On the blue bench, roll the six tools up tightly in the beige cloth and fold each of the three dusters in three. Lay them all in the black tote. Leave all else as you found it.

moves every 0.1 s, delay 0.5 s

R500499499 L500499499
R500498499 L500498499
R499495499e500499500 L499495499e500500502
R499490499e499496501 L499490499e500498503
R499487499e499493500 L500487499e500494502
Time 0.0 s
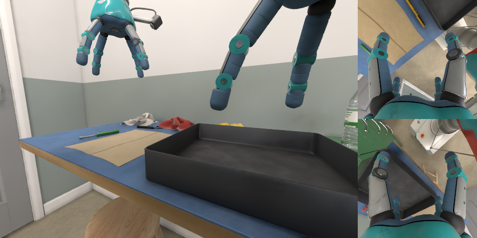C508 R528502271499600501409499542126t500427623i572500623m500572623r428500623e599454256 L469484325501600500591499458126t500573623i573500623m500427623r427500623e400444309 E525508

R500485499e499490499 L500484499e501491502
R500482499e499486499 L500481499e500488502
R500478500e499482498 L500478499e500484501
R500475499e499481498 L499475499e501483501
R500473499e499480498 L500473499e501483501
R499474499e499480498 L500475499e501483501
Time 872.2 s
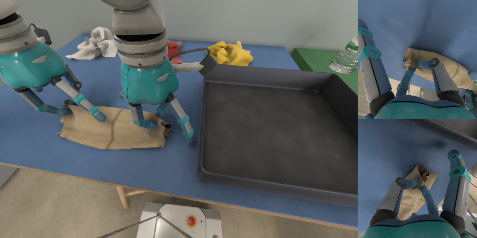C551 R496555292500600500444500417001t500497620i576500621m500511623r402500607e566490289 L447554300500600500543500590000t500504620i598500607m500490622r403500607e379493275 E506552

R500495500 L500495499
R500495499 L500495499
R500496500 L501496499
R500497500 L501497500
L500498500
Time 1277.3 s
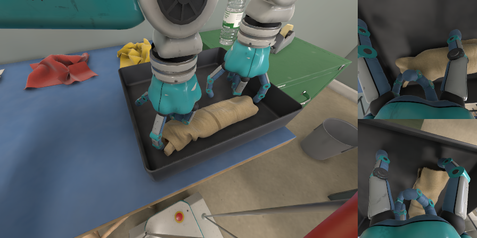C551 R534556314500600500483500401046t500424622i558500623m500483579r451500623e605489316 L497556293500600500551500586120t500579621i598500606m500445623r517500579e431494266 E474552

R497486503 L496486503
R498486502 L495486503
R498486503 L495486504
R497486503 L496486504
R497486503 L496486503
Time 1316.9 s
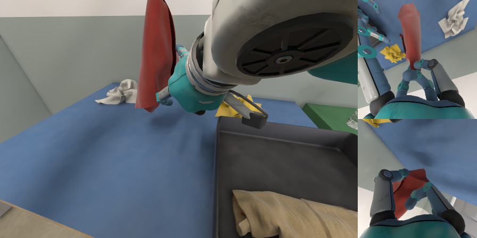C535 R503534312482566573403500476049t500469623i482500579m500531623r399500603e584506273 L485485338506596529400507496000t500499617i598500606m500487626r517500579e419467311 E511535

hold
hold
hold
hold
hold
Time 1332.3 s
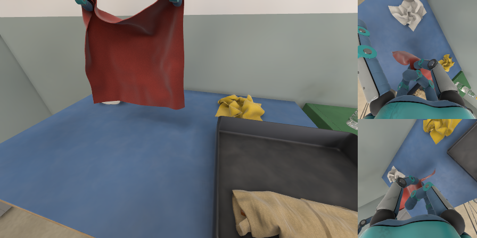C535 R500491329511585551471552420000t500494622i482500579m500507622r399500603e563454283 L453490340509590542511457590000t500499617i598500606m500487626r517500579e382457295 E511535

hold
hold
hold
hold
hold
R500501501499500500500 L500502500
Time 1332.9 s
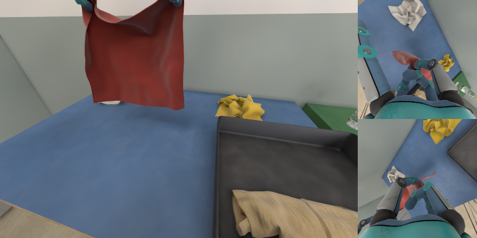C535 R500491329511585551471552420000t500494622i482500579m500507622r399500603e563454283 L453490340509590542511457590000t500499617i598500606m500487626r517500579e382457295 E511535

R501505503 L499506502501500500500
R501509505499500501500 L498510504
R501512507498500501500 L498513506502500500500
R502513507498500500500 L498514506
R502513507498500500500 L498515506502500499500
R501513505 L498514506502500499500
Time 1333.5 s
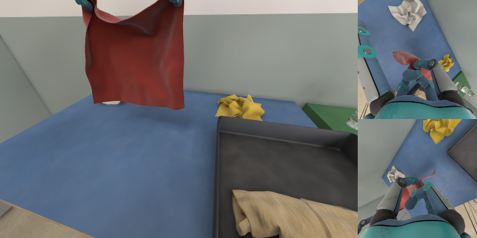C535 R500493329511586551471551419000t500494622i482500579m500507622r399500603e563455283 L453492341509590543511456589000t500499617i598500606m500487626r517500579e382458295 E511535

R500514502499500500500 L498514505502500500500
R500514498 L498515502
R500514496 L498516499
R499513493 L499515496
R498512490499500501500 L499514493
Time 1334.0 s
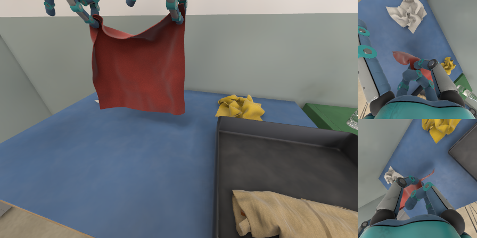C535 R501499333510587548470549418000t500494622i482500579m500507622r399500603e563460284 L452499344510589545510454588000t500499617i598500606m500487626r517500579e380462295 E511535

R498510488498500501500 L498513491
R498509488498500500500 L497512489499500500500e494501495
R497509487498500500500 L497510487498500500500
R497509486 L497509486498500500500
R498509487498500500500 L497510485498500500500
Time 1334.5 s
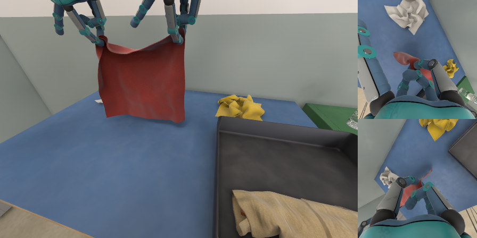C535 R501508332510588547470548417000t500494622i482500579m500507622r399500603e564464284 L452508345509588547510453587000t500499617i598500606m500487626r517500579e379467294 E511535

R497508487 L497509486498500501500
R497508487498500501500 L497509486498500501500
R497509487498500501500 L497510486498500500500
R498510487498500500500 L497510486498500500500
R497509487 L498510486498500500500
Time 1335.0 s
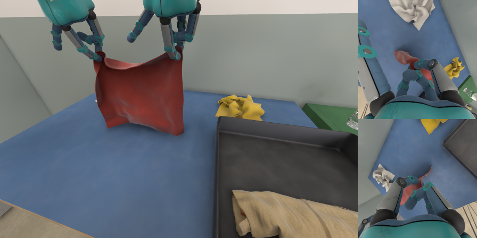C535 R499514325509589544470545416000t500494622i482500579m500507622r399500603e564468284 L450515338509589544510455589000t500499617i598500606m500487626r517500579e377468292 E511535

R498509488499500500500 L498510487498500500500
R498509488498500500500e499502500 L497510487498500501500
R498509487e499502500 L497510486498500501500
R497509487499500501500e499506500 L497510486
R497510487498500501500e501510499 L497509487499500500500
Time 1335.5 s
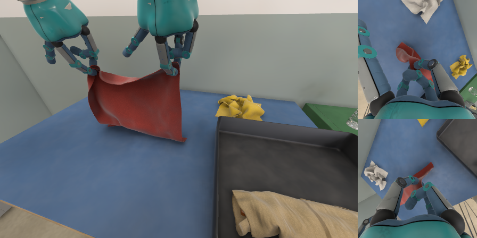C535 R498520318509591540470541414000t500494622i482500579m500507622r399500603e564472284 L449522331508591541511458590000t500499617i598500606m500487626r517500579e374470290 E511535

R498509488e500509499 L497510487498500500500
R498509488499500500500e499507499 L497510487498500500500
R497510487498500500500 L497511486
R497509487 L498510486499500500500
R498509487499500500500 L498510486498500501500
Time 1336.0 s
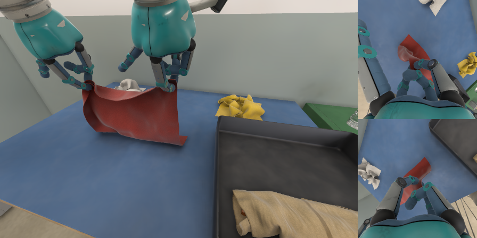C535 R496526311508592538469539413000t500494622i482500579m500507622r399500603e564474284 L447528324508592538511461591000t500499617i598500606m500487626r517500579e373472288 E511535

R498508489499500500500 L498509488
R498507490499500500500 L498507489499500500500
R498506492499500501500 L498506491
R499504494 L498504494499500500500
hold
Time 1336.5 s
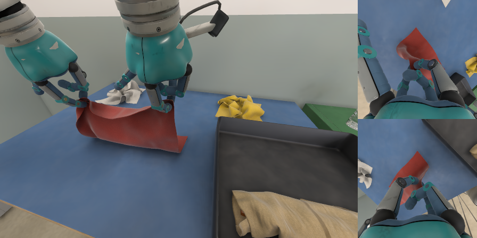C535 R495532305508593535469536412000t500494622i482500579m500507622r399500603e563479284 L446535317507593535511464593000t500499617i598500606m500487626r517500579e371475286 E511535

R500499498 L500499498
hold
hold
hold
R501499503 L500499503
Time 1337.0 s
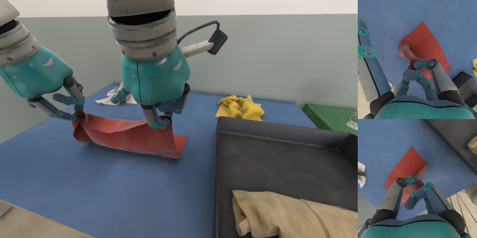C535 R494536301507594534469534411000t500494622i482500579m500507622r399500603e562481283 L445539313507594533511466593000t500499617i598500606m500487626r517500579e370477285 E511535

R502499506501500499500 L501498507501500500500
R503498510 L501497510502500500500
R504498512502500500500 L501497513502500500500
R504499513502500500500 L501498514502500499500
R504499514502500500500 L501498515502500499500
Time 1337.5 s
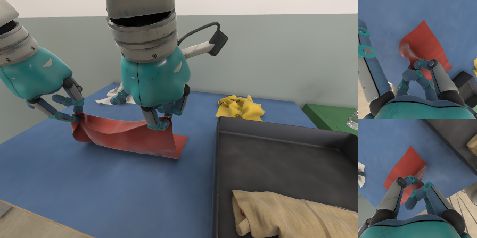C535 R494536301507594534469534411000t500494622i482500579m500507622r399500603e562481283 L445539313507594533511466593000t500499617i598500606m500487626r517500579e370477285 E511535

R504499514 L501499514502500500500
R505501513502500499500 L502499514502500500500e505499505
R504502513502500499500 L503500514
R503502513502500500500 L502501514502500500500
R503503513502500500500 L502503513
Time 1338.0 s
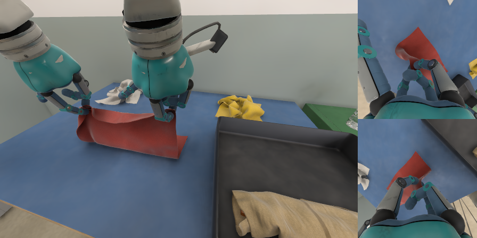C535 R496536308507593537469537412000t500494622i482500579m500507622r399500603e564480283 L445538320508593536511463592000t500499617i598500606m500487626r517500579e371477286 E511535

R503504512 L502504513502500499500
R503505512501500500500 L502504513
R503505513502500500500 L502503513502500500500
R503505512 L503504513
R503505512501500500500 L503504513501500500500
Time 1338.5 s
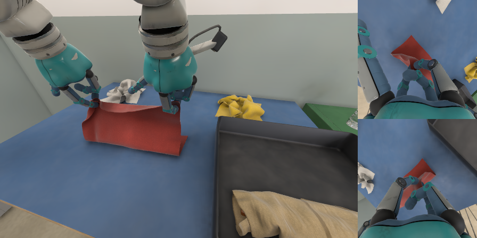C535 R499538317508591540469540414000t500494622i482500579m500507622r399500603e565480283 L447539329508592539511460591000t500499617i598500606m500487626r517500579e374478289 E511535

R502506512502500500500 L502505512502500499500
R502506511 L502505512
R502507511501500500500 L502507511502500500500
R503508511502500499500 L502507511
R502509510 L502508511501500500500
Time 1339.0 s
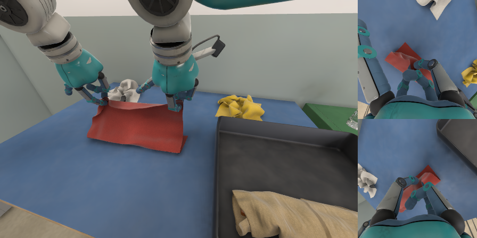C535 R501541323509590542470542415000t500494622i482500579m500507622r399500603e565482283 L448542336508591541511458590000t500499617i598500606m500487626r517500579e377481291 E511535

R502509509 L502508511502500499500
R502509509502500500500 L502508510
R502509509 L503508510502500500500
R502508509 L503508509
R502506508501500500500 L501507508501500500500
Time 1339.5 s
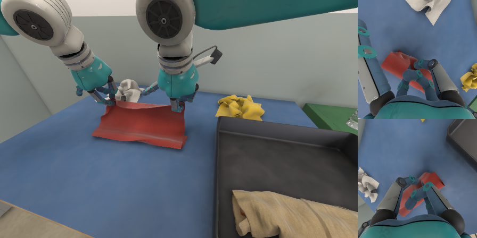C535 R502546330510589544470545416000t500494622i482500579m500507622r399500603e564484283 L449546343509589544510455589000t500499617i598500606m500487626r517500579e379484293 E511535

R501505506502500500500 L501504506e503502502
R500503504 L501502504501500499500e502499502
R500501501
L500499500
hold
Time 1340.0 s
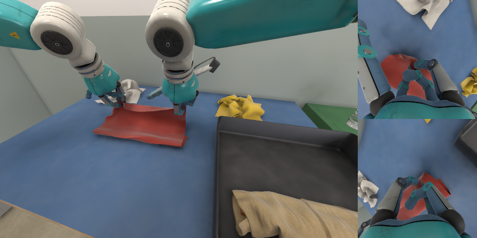C535 R503551335510588546470547417000t500494622i482500579m500507622r399500603e562487282 L450552349509588546510453588000t500499617i598500606m500487626r517500579e382488294 E511535

hold
hold
hold
hold
hold
hold
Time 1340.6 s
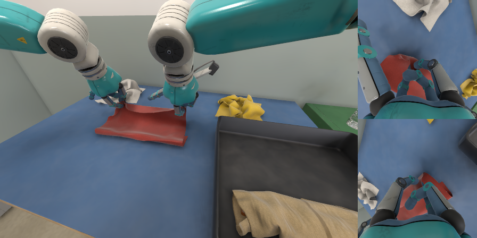C535 R504552336510588547470548417000t500494622i482500579m500507622r399500603e562488282 L451552350510588547510452587000t500499617i598500606m500487626r517500579e383488294 E511535

hold
R500496497 L499496497
R499493495499500500500 L499494495499500501500
R498490492498500500500 L498491492
R498489489498500500500 L497489490498500500500
R498488488498500500500 L497488489498500500500
R498488489498500500500 L498488489498500501500
R498488489498500501500 L498489489498500501500
R498488488498500501500 L498489489498500500500
R498488488498500500500 L497488489498500500500
R498488488498500500500 L497488489498500501500
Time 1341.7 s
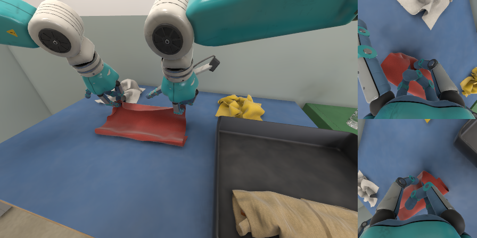C535 R503548332509589545470545416000t500494622i482500579m500507622r399500603e563485282 L450548346509589544510455589000t500499617i598500606m500487626r517500579e381485293 E511535

R498488489498500500500 L498488489498500501500
R498488489498500500500 L498488489498500500500
R498488489498500500500 L498488490498500500500
R498487489 L498488490498500501500
R498487489498500500500 L498488490498500501500
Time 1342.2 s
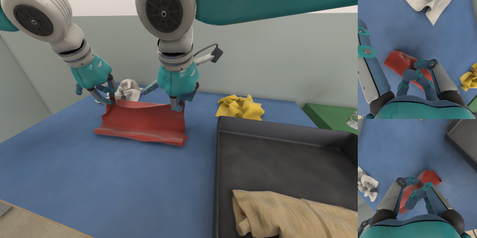C535 R501543326509591541470542414000t500494622i482500579m500507622r399500603e565482283 L449543341508591541511458590000t500499617i598500606m500487626r517500579e378481292 E511535

R498488489 L498488490
R498488489499500501500 L498488490499500500500
R498487489498500501500 L498488490498500500500
R498487489 L498488490
R498488489499500500500 L497488489498500501500
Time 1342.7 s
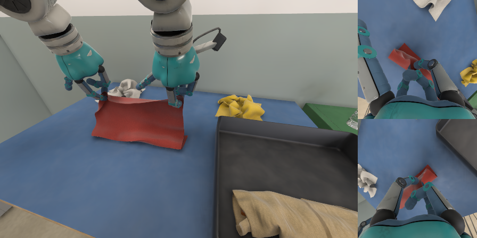C535 R500537321508592538470539413000t500494622i482500579m500507622r399500603e565479284 L448537335507592538511461592000t500499617i598500606m500487626r517500579e376477291 E511535

R498488489498500500500 L497488489
R498489489 L498490489499500500500
R498495487499500500500 L498495487499500500500
R497500485 L497500486
R497504485 L497504487
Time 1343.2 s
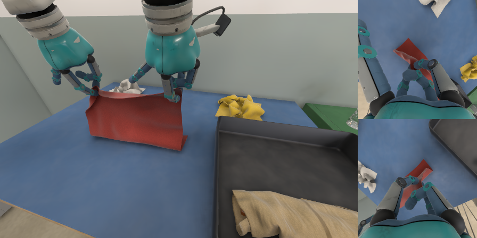C535 R499530314507593535469536412000t500494622i482500579m500507622r399500603e566477284 L446531329507594535511465593000t500499617i598500606m500487626r517500579e374473290 E511535

R497507487 L497507488
R498508489 L498508489
R498508491 L498507491e498500498
R499506493 L499505493
R499504495 L499503495
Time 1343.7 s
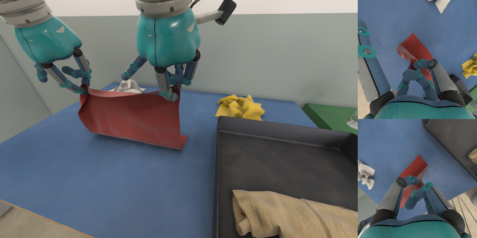C535 R498528308507594534469534411000t500494622i482500579m500507622r399500603e565477284 L445529323507594534511466593000t500499617i598500606m500487626r517500579e372472287 E511535

L499502497
hold
hold
hold
hold
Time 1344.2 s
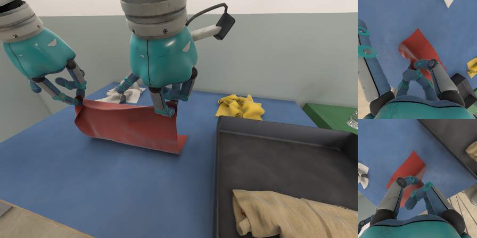C535 R497532303507594533469534411000t500494622i482500579m500507622r399500603e565479284 L444533319507594534511466593000t500499617i598500606m500487626r517500579e371473286 E511535

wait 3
R501500501 L501500502
R501503504 L501502505
R502505508 L502505508
R502507510 L502507509
R502508510 L502508510
R502508509 L502508510
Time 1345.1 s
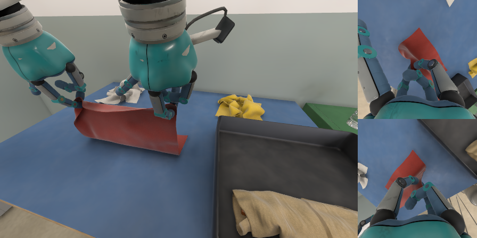C535 R497533303507594533469534411000t500494622i482500579m500507622r399500603e565479284 L444534318507594534511466593000t500499617i598500606m500487626r517500579e371473286 E511535

R501508510 L502509509
R501509510 L502509509
R502509509 L502509509
R502509509 L502509509
R502508509 L502508510
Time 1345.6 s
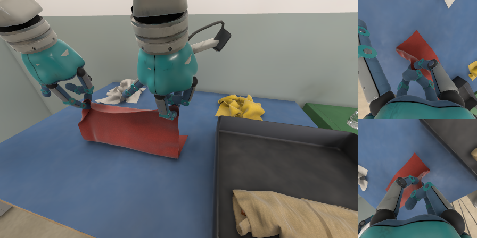C535 R498537309507594533469534411000t500494622i482500579m500507622r399500603e565481283 L445538324507594534511466593000t500499617i598500606m500487626r517500579e373476288 E511535

R502508509 L502508510
R502509509 L502509509
R502509509 L502509509
R502509509 L502509509
R502509510 L502509509
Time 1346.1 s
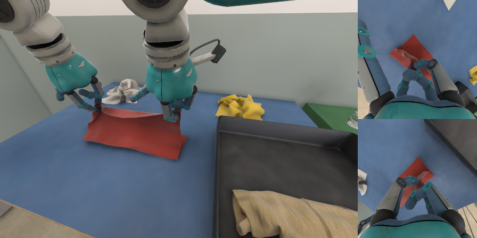C535 R499543314507594533469534411000t500494622i482500579m500507622r399500603e565484283 L446544329506594533511466593000t500499617i598500606m500487626r517500579e376480290 E511535

R501508510 L502508509
R501508509 L502508509
R501508508 L501508508
R502507507 L502507507
R502505505 L502504506
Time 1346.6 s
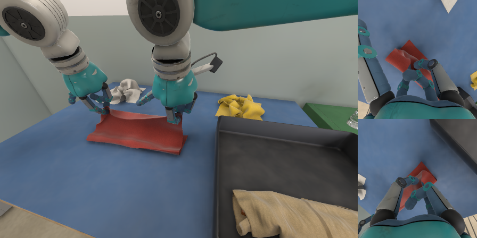C535 R500549320507594534469534411000t500494622i482500579m500507622r399500603e564486282 L448550335506594533511466593000t500499617i598500606m500487626r517500579e378484292 E511535

R501503504 L501502504
hold
hold
L500499499
hold
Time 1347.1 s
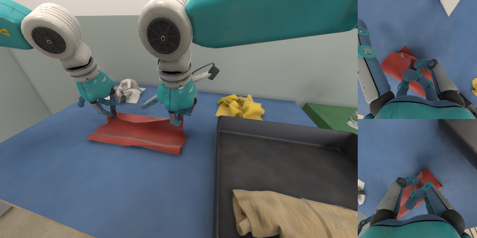C535 R501553325507594534469534411000t500494622i482500579m500507622r399500603e563489282 L449555340507594533511466593000t500499617i598500606m500487626r517500579e381487293 E511535

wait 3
R500500498 L499499498
R499502495501500500500 L499501495501500500500
R498503493502500500500 L498502492502500499500
R498504491502500500500 L498503490e495499496
R498505491502500500500 L498503490502500500500
R498505491 L499503491
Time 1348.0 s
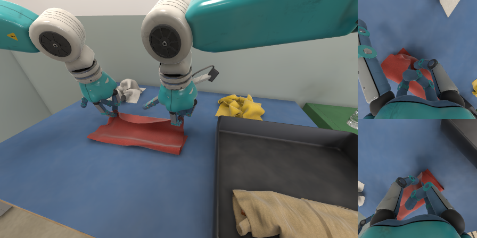C535 R501554325507594534469534411000t500494622i482500579m500507622r399500603e563489282 L449555340507594533511466593000t500499617i598500606m500487626r517500579e381488293 E511535

R498505491501500499500 L498504491501500499500
R498505491501500499500 L498504491
R498505491501500500500 L498504490501500500500
R499504491501500500500 L498503490
R499504491 L498503491
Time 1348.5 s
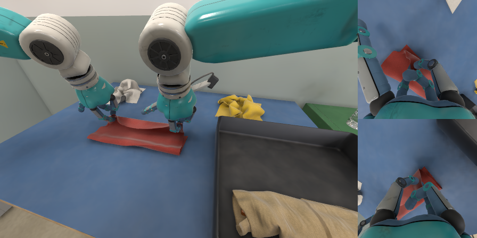C535 R501557322507593536469537412000t500494622i482500579m500507622r399500603e563491281 L448558336507593536511463592000t500499617i598500606m500487626r517500579e379489292 E511535

R498503492 L498502492
R498502494 L499501493
R499501496 L499500495
hold
R500499499
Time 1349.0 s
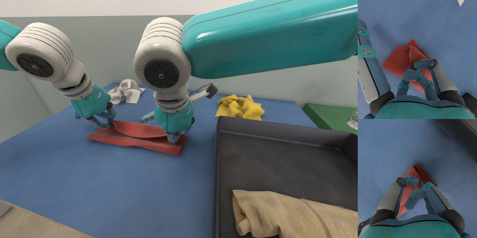C535 R500560317508592538470539413000t500494622i482500579m500507622r399500603e563493280 L447560332508592538511462592000t500499617i598500606m500487626r517500579e377490289 E511535

R500499499 L500499499
hold
hold
L500497500
L499496501
